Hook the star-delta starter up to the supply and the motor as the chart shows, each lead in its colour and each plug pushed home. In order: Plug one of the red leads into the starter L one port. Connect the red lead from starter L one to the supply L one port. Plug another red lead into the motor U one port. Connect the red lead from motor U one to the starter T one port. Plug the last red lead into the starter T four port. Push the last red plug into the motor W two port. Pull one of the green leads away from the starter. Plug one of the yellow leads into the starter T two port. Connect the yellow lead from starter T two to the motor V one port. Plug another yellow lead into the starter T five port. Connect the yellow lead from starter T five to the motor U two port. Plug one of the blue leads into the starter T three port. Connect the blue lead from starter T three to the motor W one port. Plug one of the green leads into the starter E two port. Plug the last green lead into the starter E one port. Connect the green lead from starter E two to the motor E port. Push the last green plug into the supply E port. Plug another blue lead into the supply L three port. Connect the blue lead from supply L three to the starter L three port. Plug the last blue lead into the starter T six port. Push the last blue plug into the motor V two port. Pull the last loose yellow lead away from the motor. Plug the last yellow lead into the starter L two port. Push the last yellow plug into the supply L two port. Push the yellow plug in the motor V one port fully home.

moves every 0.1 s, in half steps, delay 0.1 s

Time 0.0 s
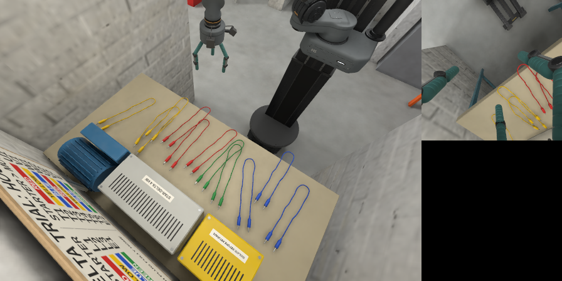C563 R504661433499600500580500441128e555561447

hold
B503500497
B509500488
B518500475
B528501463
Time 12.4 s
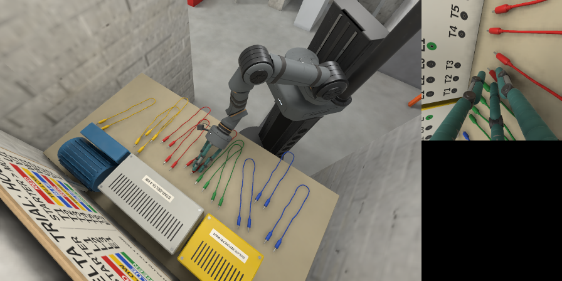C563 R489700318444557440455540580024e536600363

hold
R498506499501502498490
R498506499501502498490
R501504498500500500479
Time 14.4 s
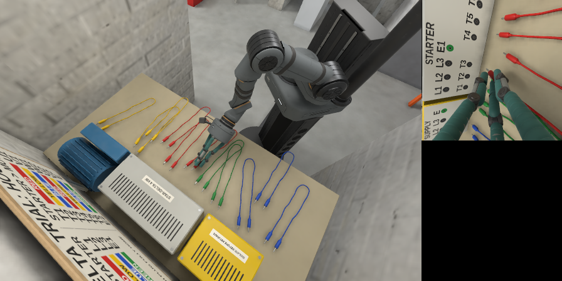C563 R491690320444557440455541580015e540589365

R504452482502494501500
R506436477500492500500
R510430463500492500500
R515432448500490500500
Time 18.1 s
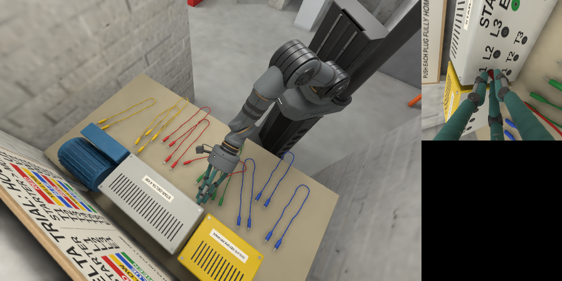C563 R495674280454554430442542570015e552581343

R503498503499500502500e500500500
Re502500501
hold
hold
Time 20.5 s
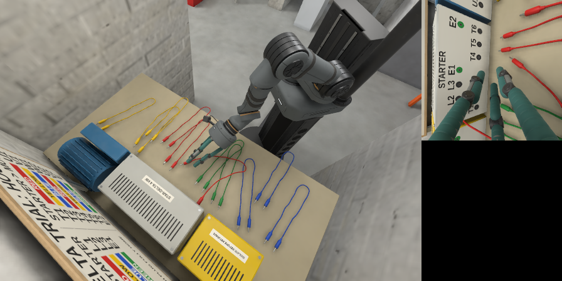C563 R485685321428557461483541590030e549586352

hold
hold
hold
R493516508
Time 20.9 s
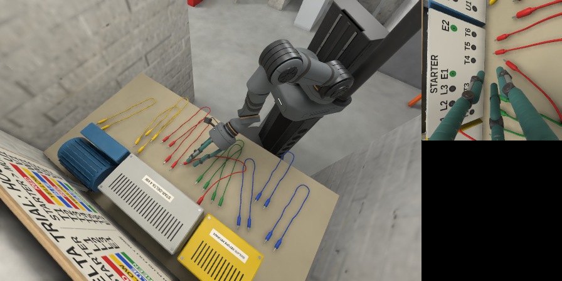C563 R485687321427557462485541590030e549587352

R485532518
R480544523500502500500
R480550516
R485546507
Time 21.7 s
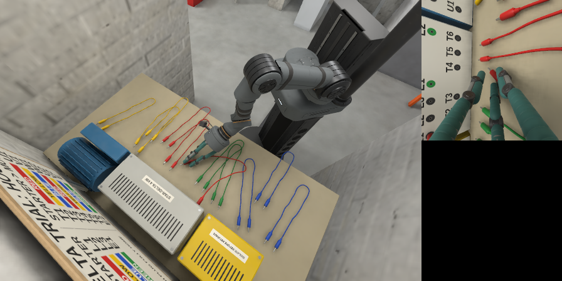C563 R480700325427557463485541590026e540600354

hold
hold
hold
hold
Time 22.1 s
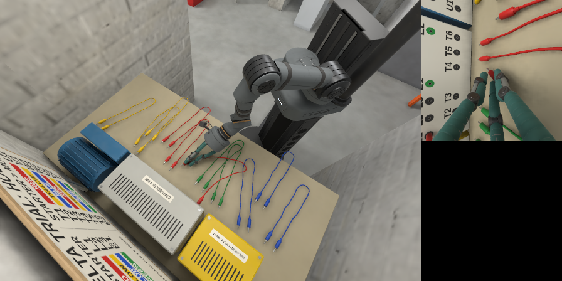C563 R480701325427557462485541590016e539600354

hold
R499500502
R501492503
R505478504
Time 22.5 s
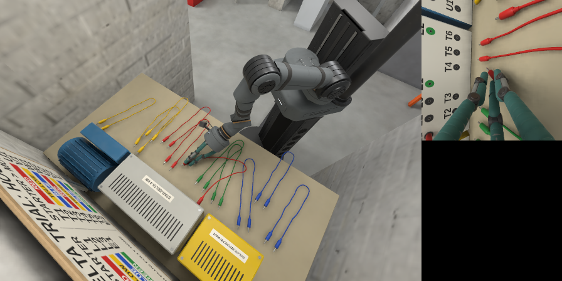C563 R480701325427557462485541590016e540600354

R509464503
R511456504
R509460503
R506470500
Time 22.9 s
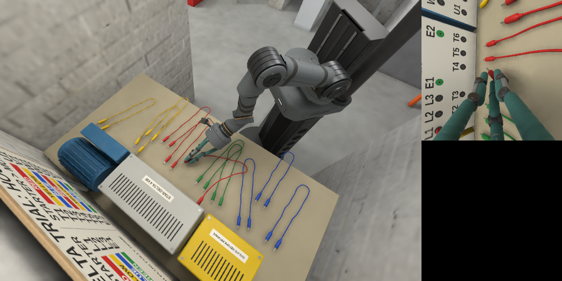C563 R481694326427557463486541590016e542593355

R503484499
hold
hold
hold
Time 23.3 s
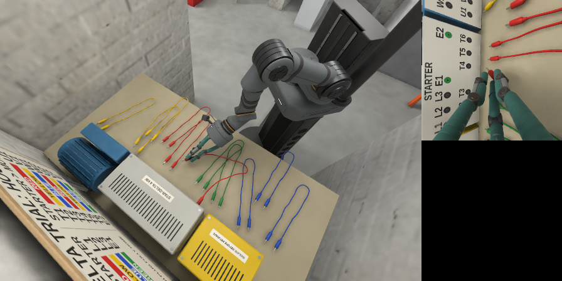C563 R482690326427557463486541590016e544589355

R503482497
R508462490499496502500
R514440484499494504500
R515422480496492505500
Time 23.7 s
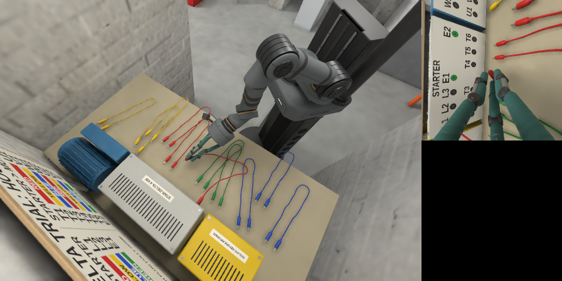C563 R484682324427556461483541590016e549583356

R518408477496490505500
R519402475496490505500
R520398473496490505500
R520398471496490507500
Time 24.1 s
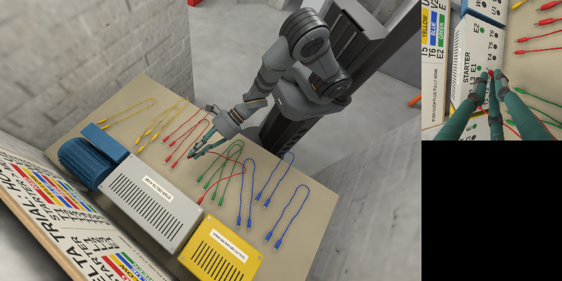C563 R489661319428552454475542587016e562567358

R522398472496490507500
R528400467496488507500
R537410460496488507500
R549422449496488507500
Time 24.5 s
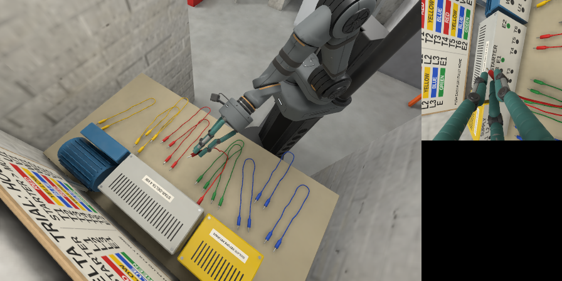C563 R495639312430547447466544583016e579556361

R565444440496488505500
R576464433497486503500
R578484432497488503500
R579500430497490501500
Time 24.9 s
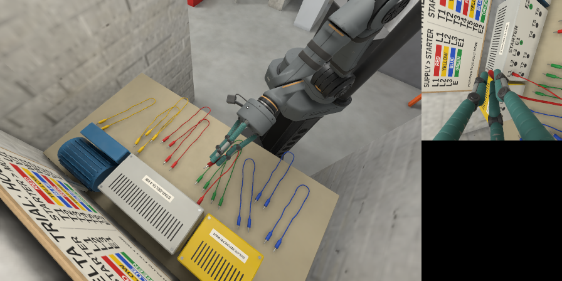C563 R509630300433544440458544579016e590553362

R580514428497488501500
R576528426500488500500
R567544428503488497500
R562554430506488496500e491518446
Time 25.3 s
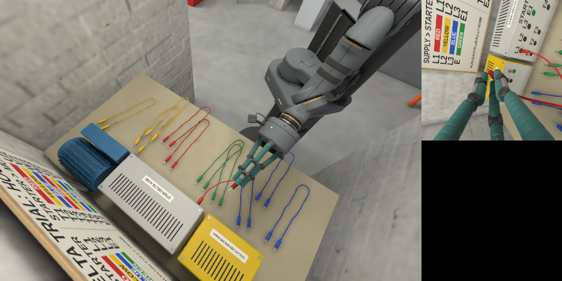C563 R528636282439544434451544575016e596556354

R554562434506488494500e481522439
R547572436507488492500e476528433
R542578438506488494500e476536428
R539580441508490494500e476542422
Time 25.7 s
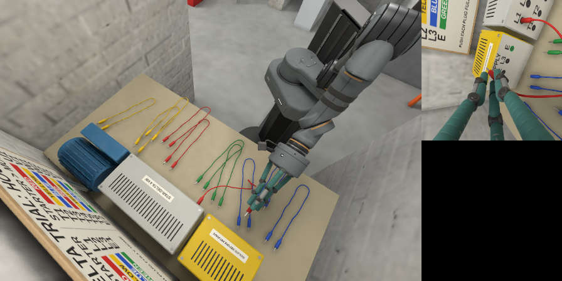C563 R537650269446549432448543573016e594560343

R533582446508490494500e473544423
R525582451506490494500e474546432
R515568461504490493500e475542449
R508548469504492495500e482532466
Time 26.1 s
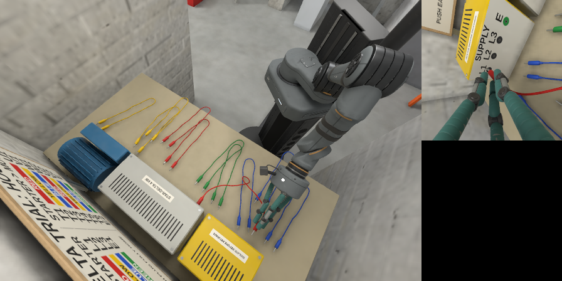C563 R544669256453556431444541572016e588572324

R500530475e487522477
R493516478
R491508489
hold
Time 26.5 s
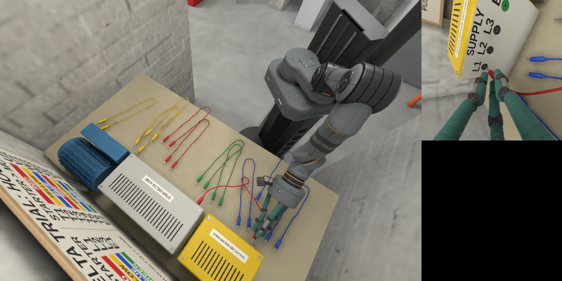C563 R544674252455557431443541571016e586576320

hold
hold
R499500496502498501500
R497500490503496499500
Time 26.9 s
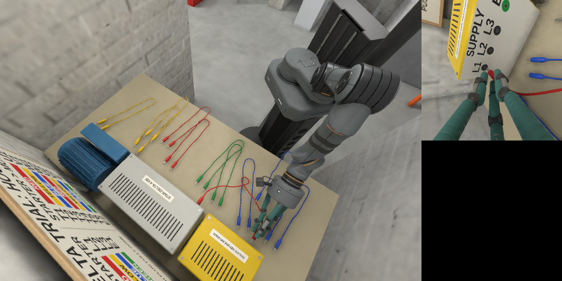C563 R543674252455557431442540571016e585576320

R496500488
R493500489
R492500491
R494500492
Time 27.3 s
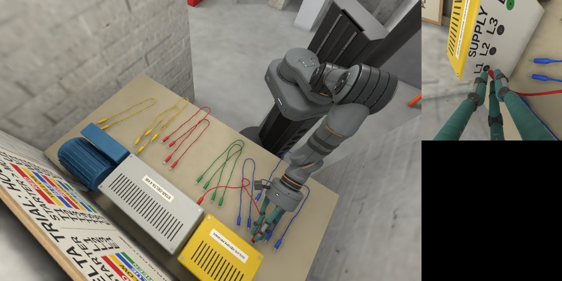C563 R542674250457558431442540571016e584576320

R496500494
hold
hold
R492500491497500503500
R487500483494500504500
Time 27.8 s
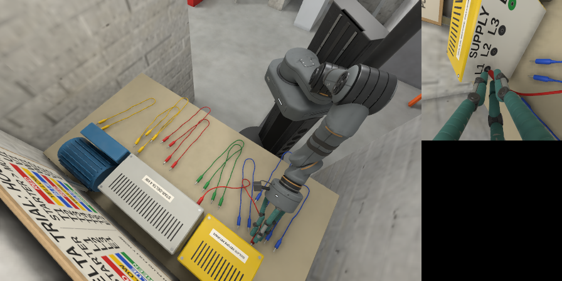C563 R542674249457558431442540571016e584576320

R482500479
R481498481
hold
hold
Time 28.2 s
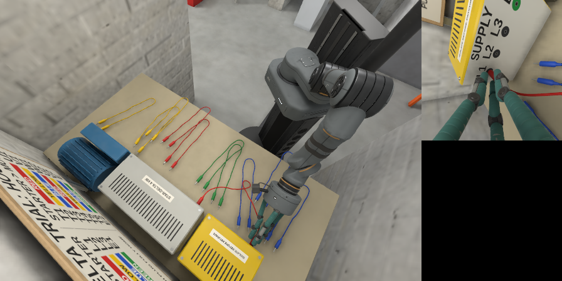C563 R540674247456557430441541570016e582578318

R495498496
R501498503
R503498503497500503500
hold
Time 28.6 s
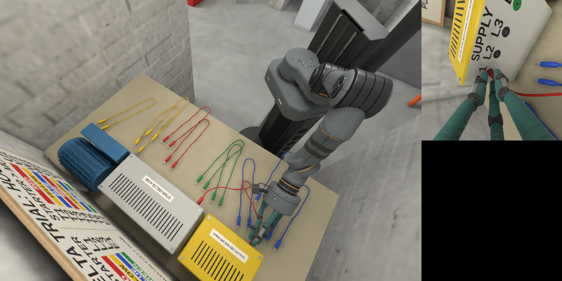C563 R540674247456556430441541570016e583578318

hold
R501498503500500500515
R501498503500500500508
hold
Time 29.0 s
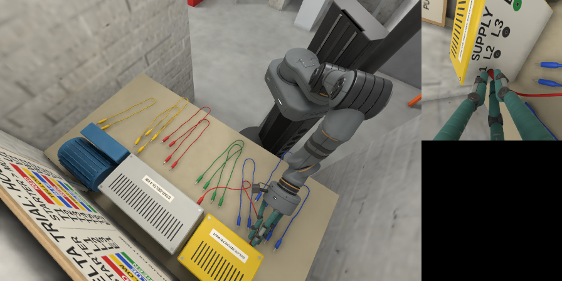C563 R540674247455555429441541569017e583578318

hold
R502498501500500500506
R508488507
R513474519
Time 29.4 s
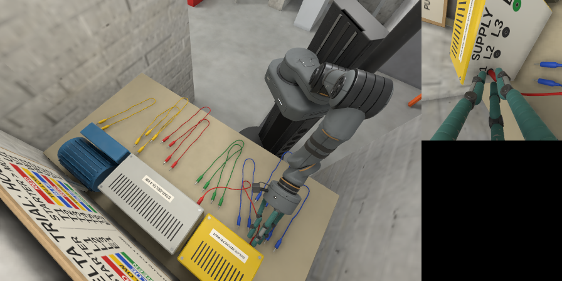C563 R541673247455555429441541569028e584577319

R512460532
R508452545
R494450561
R477454574
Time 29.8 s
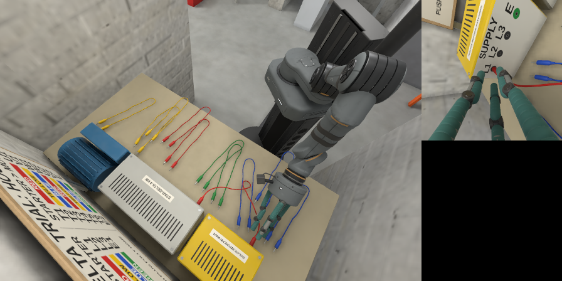C563 R543665254455555429441541569030e586570325

R451470576
R431488572e452484549
R420500568501498498500e443500548
R421500566e445502549
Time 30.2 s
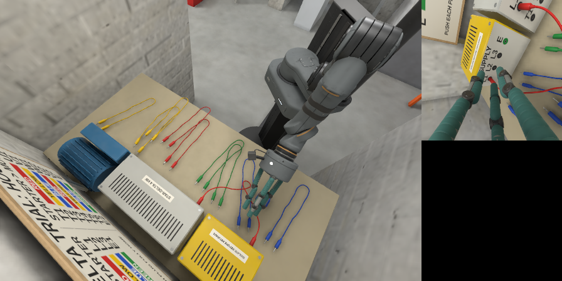C563 R531658272455555429441541569030e576563340

R420500568500500500500e450504548
R420500568e450508546
R421500566e443506544
R421500566498500499500e435504543
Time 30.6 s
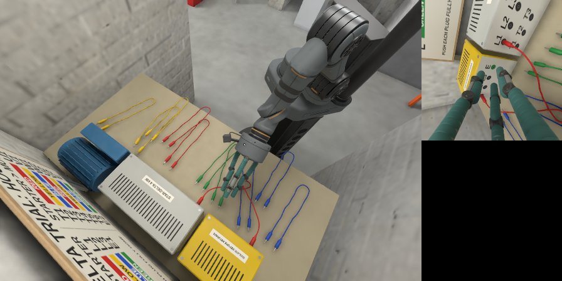C563 R513658287456555429440541569030e564563351

R421500566
R420500568
R421500566
R421500564
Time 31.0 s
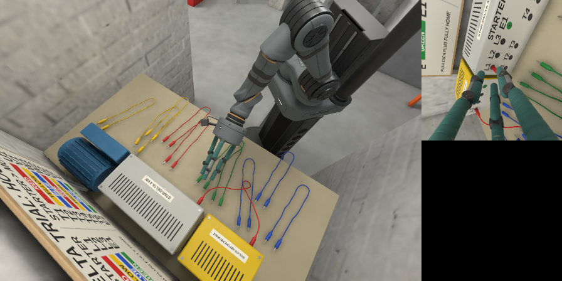C563 R498658299456554429440542569030e553564358

R421502566499500502500
R423508565
R426524563
R431542559
